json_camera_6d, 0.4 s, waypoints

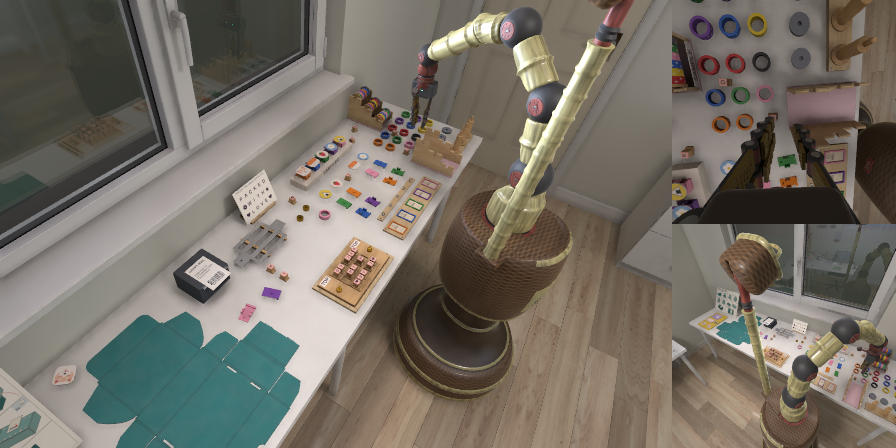R 349 -431 1725, 0 71 71, 83 39 -39, 27. Base. Camera 1085, 7 -69 -72
{"arm": {"position": [0.349, -0.431, 1.725], "rotation": [0.555, -0.589, 0.587, 0.832, 0.391, -0.394], "gripper": 0.027}, "base": [0.000, 0.000, 0.000]}

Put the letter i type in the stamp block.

{"arm": {"position": [0.317, -0.374, 1.791], "rotation": [0.556, -0.581, 0.595, 0.831, 0.396, -0.390], "gripper": 0.027}, "base": [0.000, 0.000, 0.000]}
